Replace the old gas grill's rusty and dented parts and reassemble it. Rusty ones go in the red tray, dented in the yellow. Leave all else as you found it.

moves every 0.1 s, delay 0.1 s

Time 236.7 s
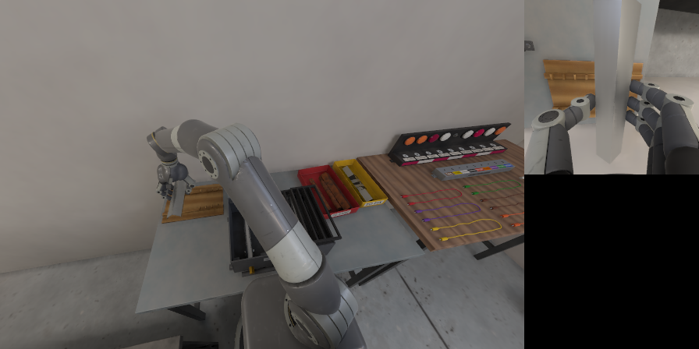C546 R407658377485599498403485483050t500463675i530536678m500536678r470536678e487553318

R548491479499500500500
R547492478499500501500
R548493478
R548495479499500500500
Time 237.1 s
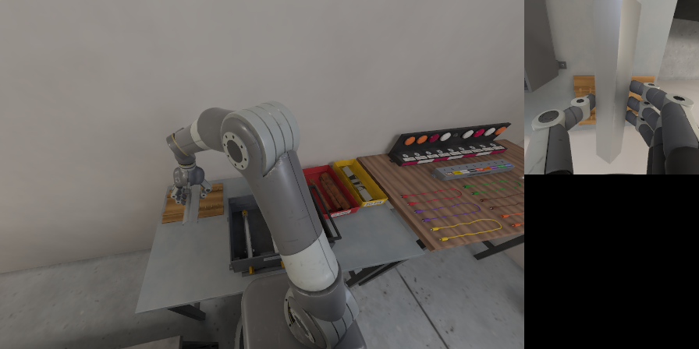C546 R428653367484599498403483483050t500463675i530536678m500536678r470536678e502538308

R548497479
R548497478499500500500
R548498478
R548499479499500500500
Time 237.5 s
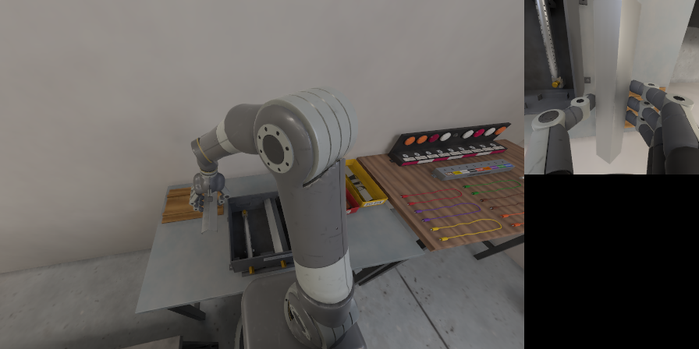C546 R449652357482598498403482483050t500463675i530536678m500536678r470536678e516529296

R548500479
R548502479499500501500
R546504479
R541509482
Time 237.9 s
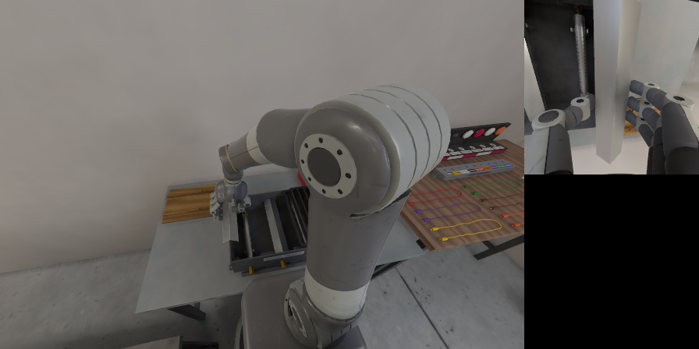C546 R470652348481598497403480484050t500463675i530536678m500536678r470536678e526525283

R533514485
R519516492
R506515498
R500509500
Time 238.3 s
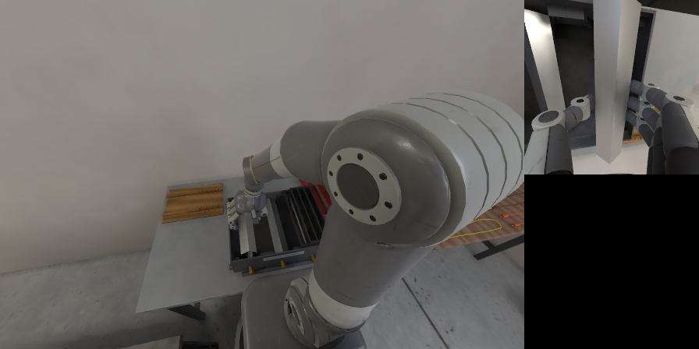C546 R485658341480598497403480484050t500463675i530536678m500536678r470536678e529524277

R499502500500500500500
hold
hold
R500509501
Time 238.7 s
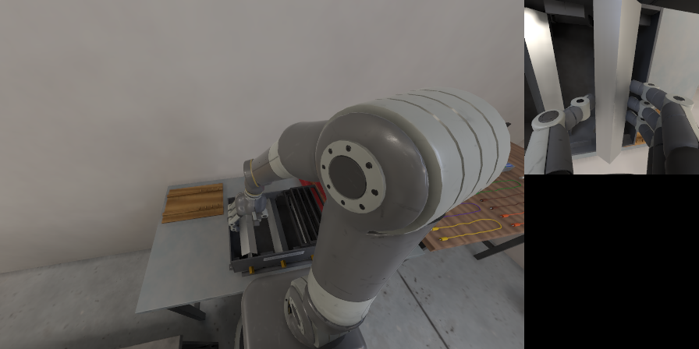C546 R485660341480598497403480484050t500463675i530536678m500536678r470536678e529524279

R500518501
R500523501
R500523500
R501520499
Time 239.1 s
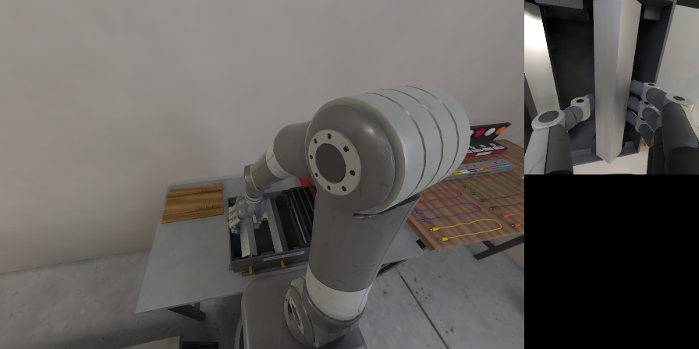C546 R485667341481598496403480484050t500463675i530536678m500536678r470536678e527525285

R501515500
R501511500
R500509500t500522494i500488498m500487498r500488498
R500506500t500508498i500496499m500496499r500496499
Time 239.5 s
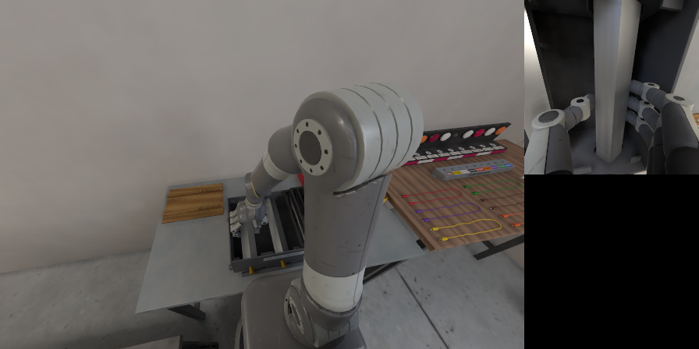C546 R485675341481598496403480484050t500463675i530536678m500536678r470536678e524527292

R500502500t500499500i500501500m500501500r500501500
Rt500498500i500502500m500502500r500502500
Rt500497500i500503500m500503500r500503500
Rt500497500
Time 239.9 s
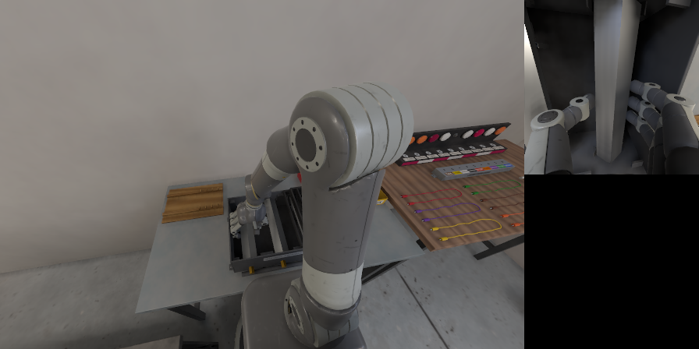C546 R485677341481598497403480484054t500461675i530538678m500538678r470538678e524527294

Ri500502500m500502500r500502500
Rt500498500r500501500
hold
R500499500t500498500
R500492500
R500483500t500499501r500501500
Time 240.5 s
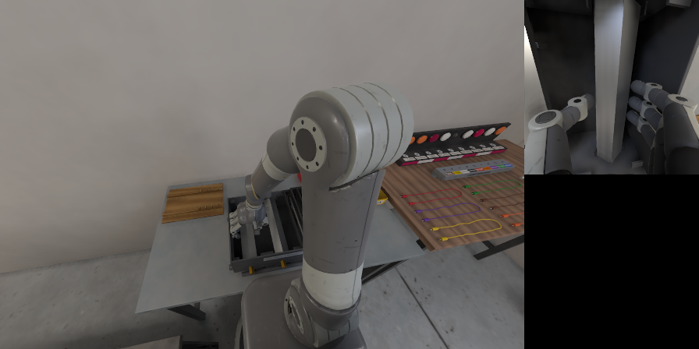C546 R485676341480598497403480484059t500458675i530541678m500541678r470540678e524527294

R501476500
R503471500
R504464501
R508461501
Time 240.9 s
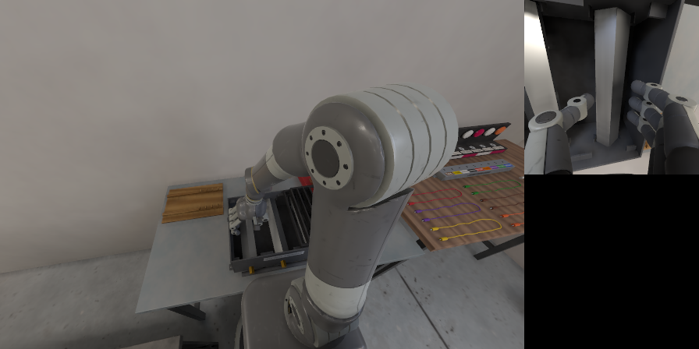C546 R485666341480598497403480484060t500457676i530541678m500541678r470541678e527525284

R520468504500499499500
R533479507500499498500t500498500i500503500m500503500r500502500
R542487508500500497500
R547492508500501496500i500502500m500502500
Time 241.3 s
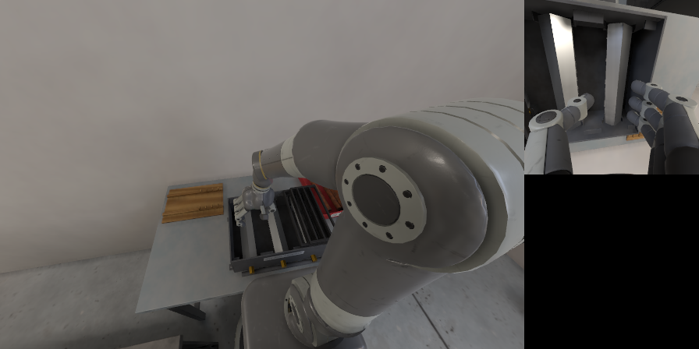C546 R494653343481598498403481483061t500457676i530541678m500541678r470541678e532523272

R551495508500500496500
R553497510500500496500
R554498510500500496500
R554499510500500495500
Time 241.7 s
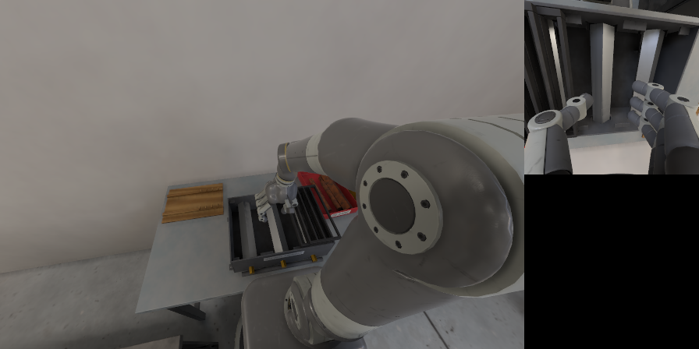C546 R516649347486599498402486483064t500455676i530543678m500543678r470543678e534523269

R555500510500500495500
R554501509500500495500
R550501509501500495500
R544501508501500496500
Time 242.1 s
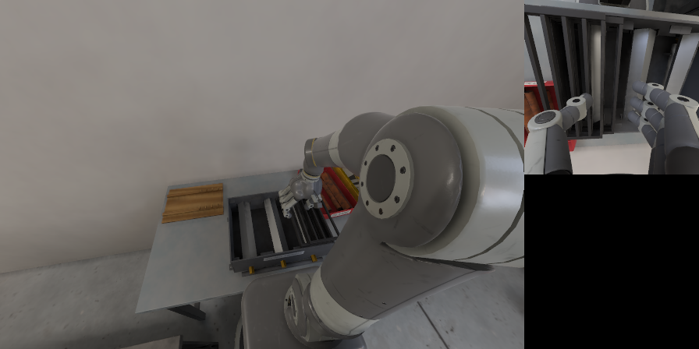C546 R540649351491600498402491483064t500455676i530543678m500543678r470543678e536523272

R533502506500500497500
R521502504
R510501502500500498500
hold
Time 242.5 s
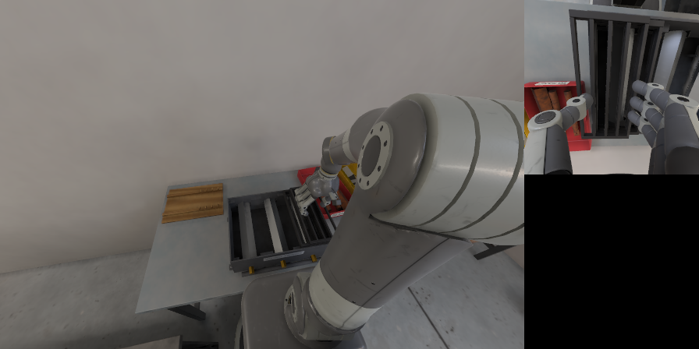C546 R555650353495600499402495483064t500455676i530543678m500543678r470543678e537523276

R500500500
hold
hold
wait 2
R501506500
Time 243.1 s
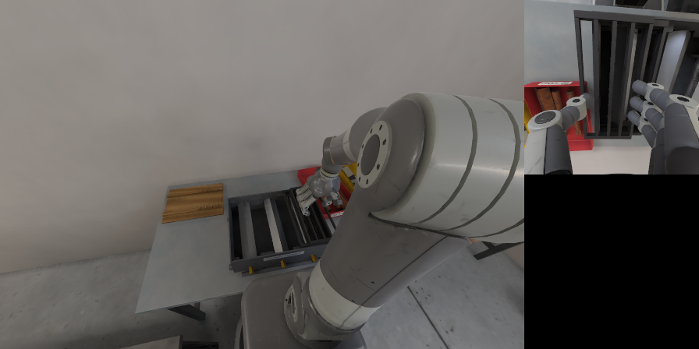C546 R556650354496600499402496483064t500455676i530543678m500543678r470543678e537523277

R501513500
R501517501
R500517500
R500514499
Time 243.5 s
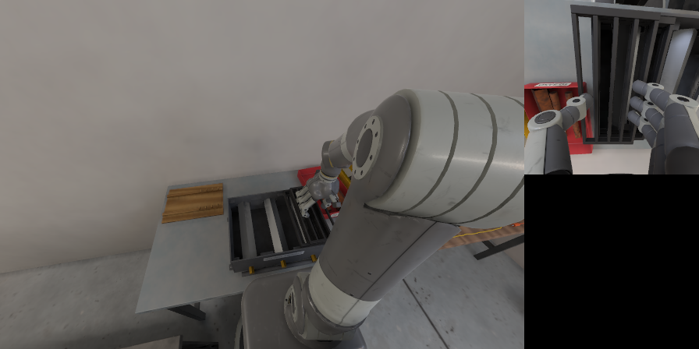C546 R556655354496600499402496483064t500455676i530543678m500543678r470543678e537524280

R500512499
R501511500
R500512500t500504500i500497500m500497500r500498500
Rt500515498i500491499m500491499r500491499
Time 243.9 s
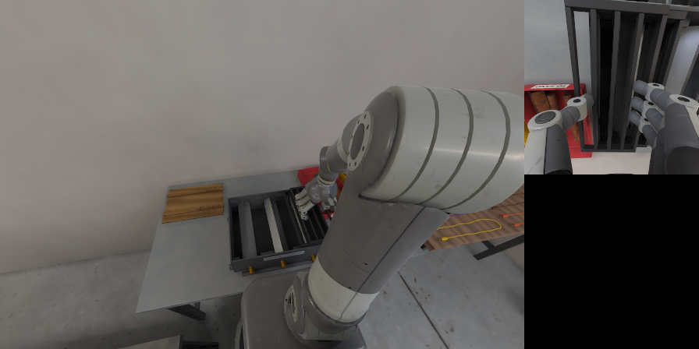C546 R556658354498600500401498483063t500458675i530544678m500544678r470544678e537524283

R500511500t500525494i500485498m500485498r500485498
Rt500529492i500483497m500483497r500483497
hold
hold
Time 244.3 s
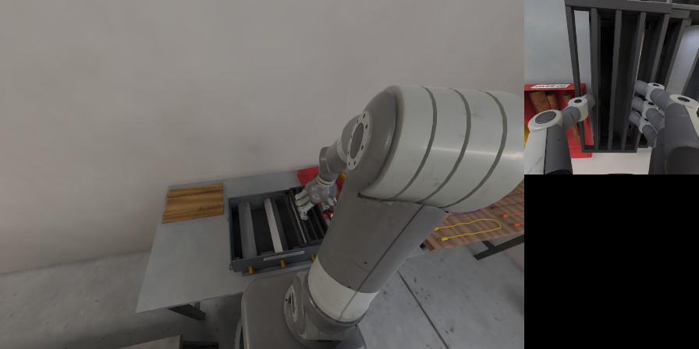C546 R556659354497600500402497483060t500460674i530544678m500544678r470544678e537524284

R500505499
R500500499
R501496499
R501493499
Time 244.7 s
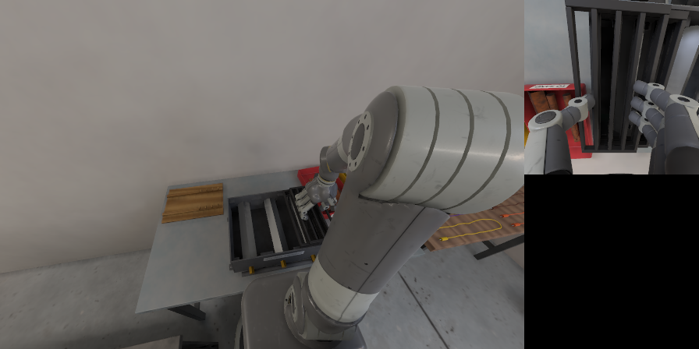C546 R556658354497600499402497483060t500460674i530544678m500543678r470543678e537524283

R500492500
hold
hold
hold
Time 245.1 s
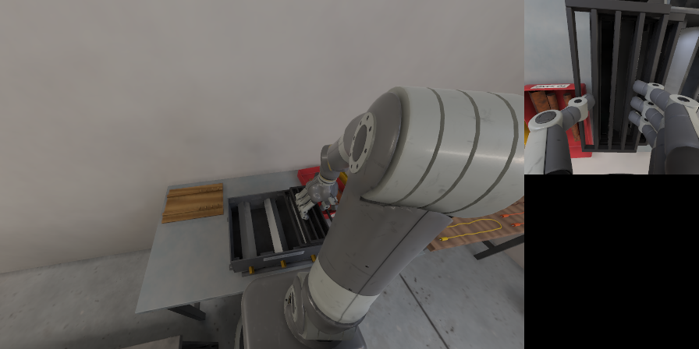C546 R556657354496600499402496483061t500459675i530543678m500543678r470543678e537524282

R496492499
R489488498
R479485496
R470487494
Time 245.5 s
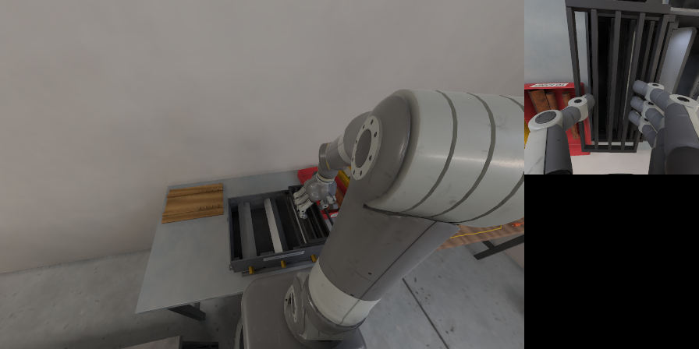C546 R554655353496600499402496483061t500459675i530543678m500543678r470543678e536524279

R464491493
R460495493500500500500
R459496493
R460496493
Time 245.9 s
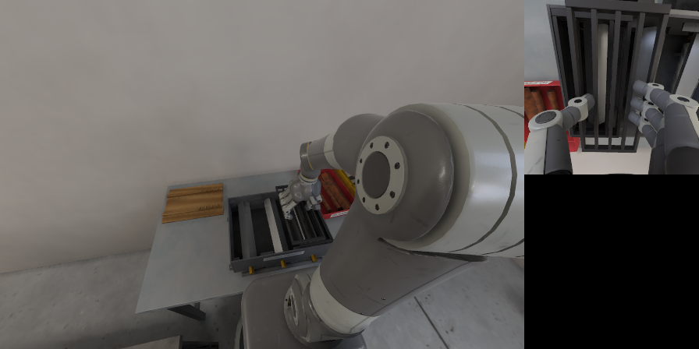C546 R538652351497600499402497483061t500459675i530543678m500543678r470543678e535523273

R460497493
R460497493500500500500
R459498493
R459498492
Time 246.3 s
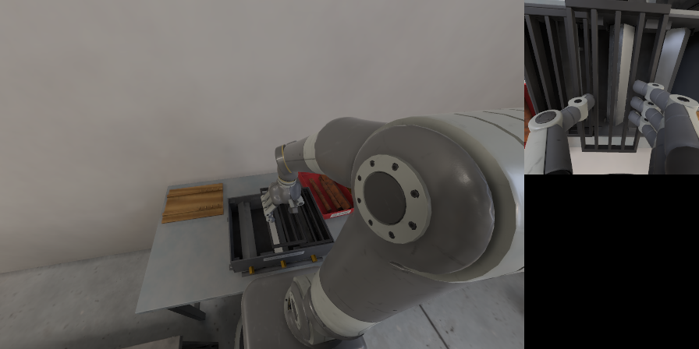C546 R518652347498600499401498483061t500459675i530543678m500543678r470543678e534523270

R460499493
R460500493
R460501493
R461502493501500500500
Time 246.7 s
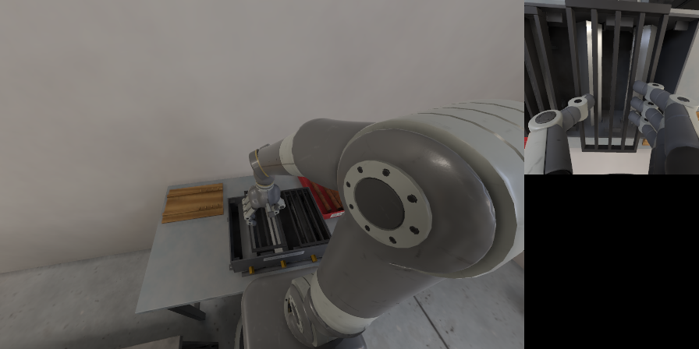C546 R500653344498600499401498483061t500459675i530543678m500543678r470543678e532523272

R465504494
R472506495
R482507497
R491506498
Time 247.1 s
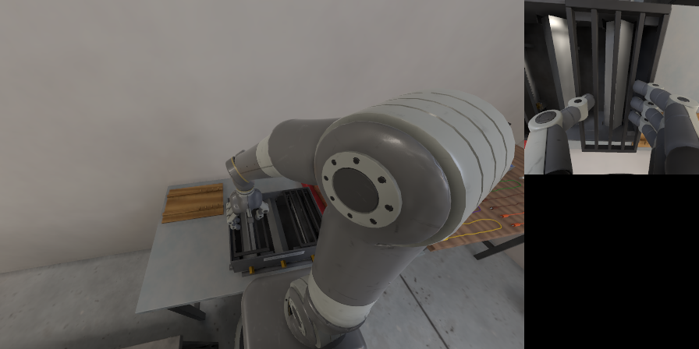C546 R486656342499600500401499483061t500459675i530543678m500543678r470543678e528524277

R497502499
hold
hold
hold
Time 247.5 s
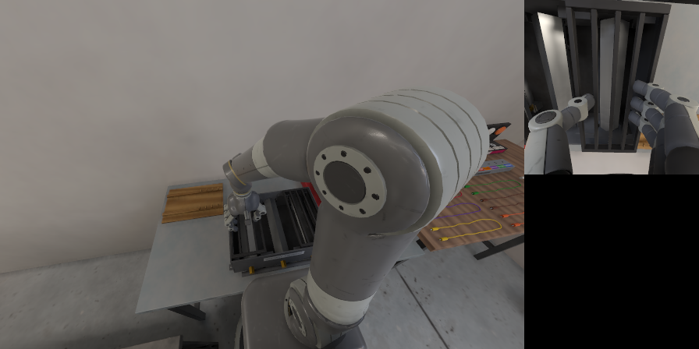C546 R484658341498600500401498483061t500459675i530543678m500543678r470543678e527524279

hold
R500502500
R500506500
R500508500
R500508499
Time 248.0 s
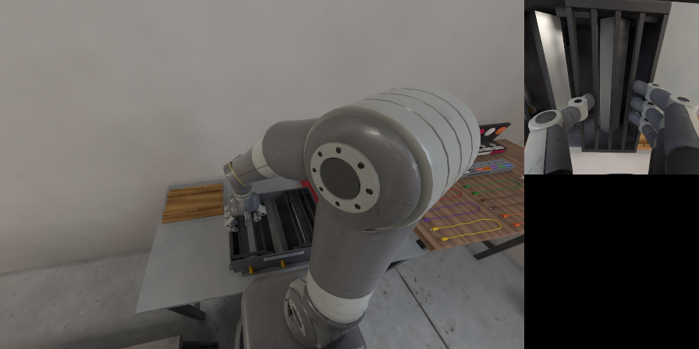C546 R484660341498600500401498483061t500459675i530543678m500543678r470543678e526524281

R501506499
R501506500t500522494i500488498m500488498r500488498
Rt500508499i500496500m500496500r500496500
R500499499t500499500i500501500m500501500r500501500
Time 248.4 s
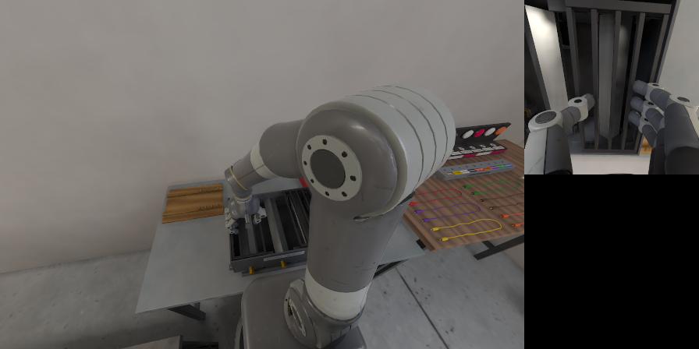C546 R484665342498600500401498483061t500459675i530543678m500543678r470543678e525525284

R500500499t500499500i500501500m500501500r500501500
Rt500499500
hold
Ri500501500m500501500
R500499500
R500493500r500501500
R501486500t500499500
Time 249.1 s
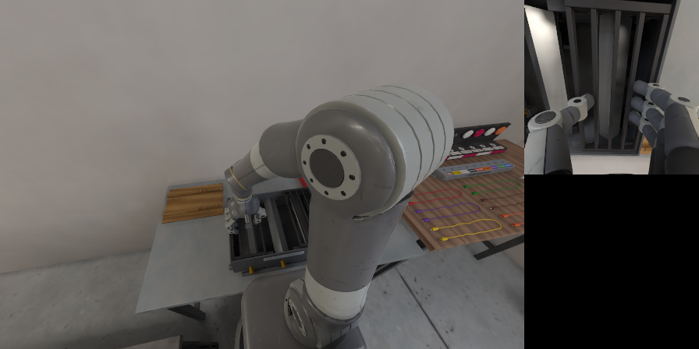C546 R484664341498600500401498483062t500458675i530544678m500544678r470544678e525525284

R505481500
R510481501t500498500i500499500m500499500r500499500
R521484504
R533488506t500498501
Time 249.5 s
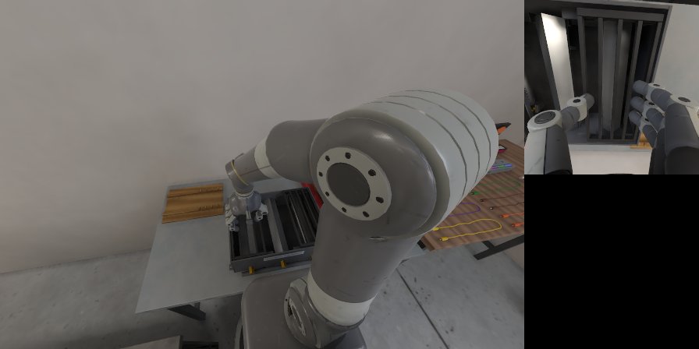C546 R486657342498600500401498483064t500457675i530545678m500545678r470545678e528524278

R540492507r500499500
R544495508499500500500
R546496509
R548497509500500500500
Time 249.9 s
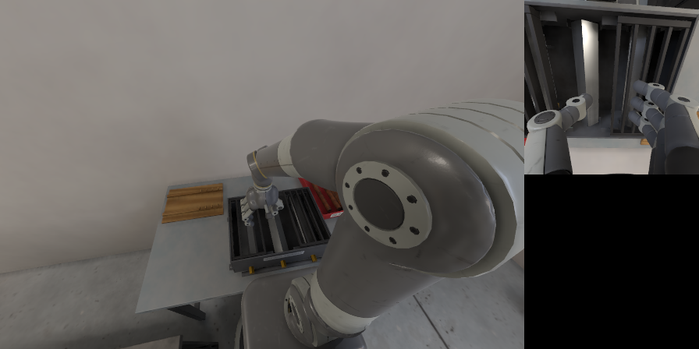C546 R503653345497600500402497483066t500455676i530544678m500544678r470544678e532523272

R549498508
R549499508
R549500508
R548500509500500500500
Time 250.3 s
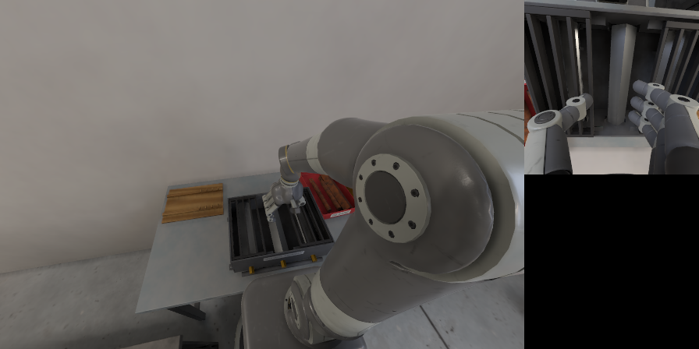C546 R524652348496600500402496483066t500455676i530544678m500544678r470544678e534523270

R543500508
R536501506
R526501504
R516501503
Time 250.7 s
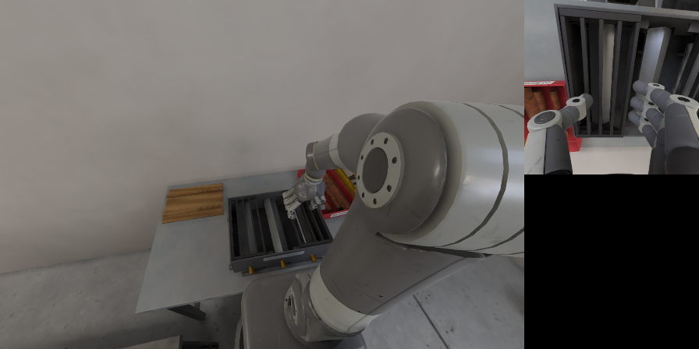C546 R544652351495600500402495483066t500455676i530544678m500544678r470544678e536523274

R508501502
hold
R500500500
hold
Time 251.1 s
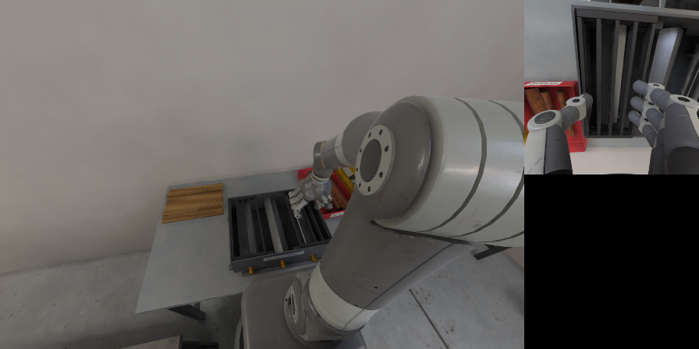C546 R548653352496600500402496483066t500455676i530544678m500544678r470544678e536523275

hold
R500500500
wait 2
R499506500
R497513500499501500500
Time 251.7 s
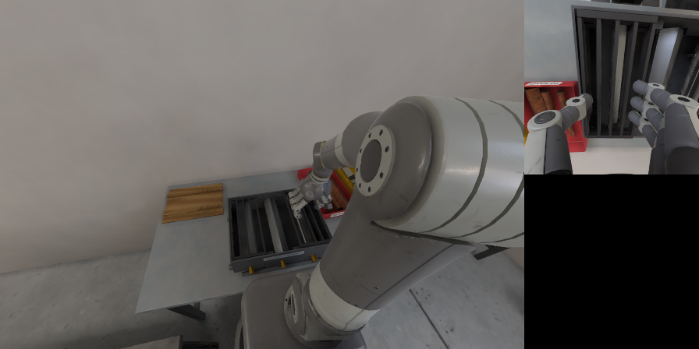C546 R548653352496600500402496483066t500455676i530544678m500544678r470544678e536523275

R497516500
R499516500
R500514499
R500512499
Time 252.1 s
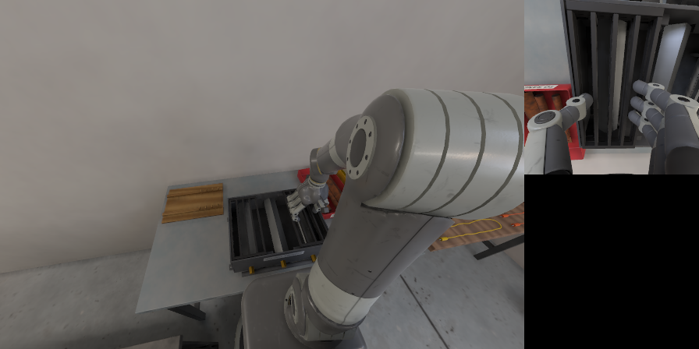C546 R547660352496600499401496484065t500456676i530544678m500544678r470544678e536524281

R500511500t500498500
R500511500t500499500i500496500m500496500
R500511500t500504500i500498500m500497500r500497500
Rt500516498i500492499m500492499r500492499
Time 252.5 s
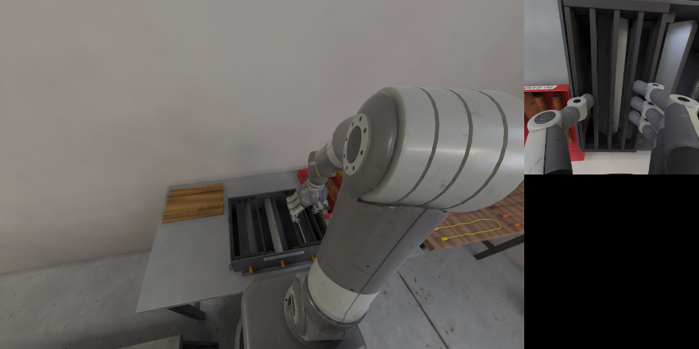C546 R547662353498600500401498484062t500458675i530543678m500543678r470544678e536524283

Rt500526494i500486498m500486498r500486498
Rt500530492i500484497m500484497r500484497
hold
hold
